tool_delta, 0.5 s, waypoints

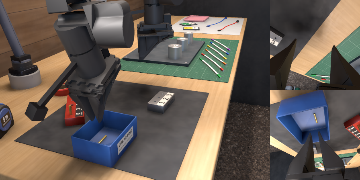R -87 261 459, 18 92 36, -90 1 44, 15. L 10 229 792, 3 100 -1, -1 1 100, 75. Camera 1190, -1 41 91, 100 3 0

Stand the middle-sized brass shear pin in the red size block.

R515506558499507498500 L500500500500500500500
